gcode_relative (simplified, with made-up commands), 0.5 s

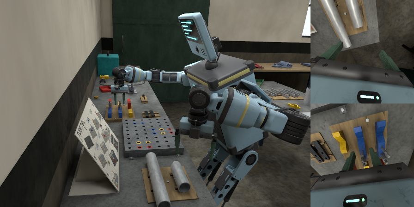R 535 -419 109, -1 0 -100, 100 -9 -1, 42. L 392 466 214, 0 0 -100, -83 56 0, 110. Base. Camera 742 1139 649, -27 -91 -33, -96 27 4

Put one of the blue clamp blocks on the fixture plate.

T1 G91 G1 X1.6 Y0.9 Z-17.6
